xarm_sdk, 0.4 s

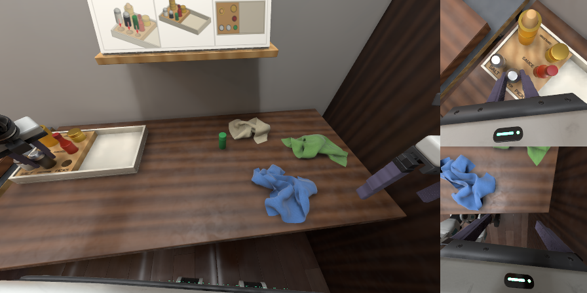R 328 -388 958, 0 -1 -100, 0 -100 1, 128. L 441 625 867, 19 33 -93, 87 -50 0, 37. Base. Head 3 49. Camera 148 4 1304, 66 3 -75, 5 -100 0
right.set_servo_cartesian([327.9, -388.1, 957.6, 179.7, 0.0, 0.0])
right.set_gripper_position(850)
left.set_servo_cartesian([441.3, 625.3, 867.3, -179.9, -22.1, 59.9])
left.set_gripper_position(243)
base.move(0.0, 0.0, 0.0)
head.move(3.0, 48.7)

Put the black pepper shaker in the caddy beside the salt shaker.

right.set_servo_cartesian([327.9, -388.4, 957.6, 179.7, 0.0, 0.0])
left.set_servo_cartesian([441.2, 624.5, 860.1, -180.0, -22.1, 59.9])
left.set_gripper_position(119)
base.move(0.0, -0.1, 0.0)
head.move(2.9, 48.6)
